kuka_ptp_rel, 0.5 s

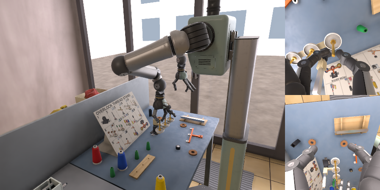R joints 91 69 -116 136 -72 -17 -26, 324 -303 247, 0 0 -100, -100 0 0, 69, tips 0 -44 145, 23 103 129, 0 43 147, -23 100 132. L joints 72 23 -111 118 -73 -29 65, 319 81 154, 2 0 -100, 49 87 1, 14, tips 0 16 145, 23 -102 129, 0 -15 146, -23 -102 129. Torso joints 925. Base. Camera -169 1039 701, 51 -80 -33, -85 -52 -5

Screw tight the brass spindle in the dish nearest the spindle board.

R: PTP_REL {A1 0.00, A2 0.07, A3 -0.01, A4 -0.02, A5 0.03, A6 0.00, A7 -0.10}
L: PTP_REL {A1 0.01, A2 0.42, A3 0.05, A4 0.23, A5 0.36, A6 0.04, A7 -0.76}
L: GRIP(0.4)
L: SET_thumb({thumb_x 0.0, thumb_y 1.0, thumb_z 0.2})
L: SET_middle({middle_x 0.0, middle_y 3.3, middle_z 0.0})
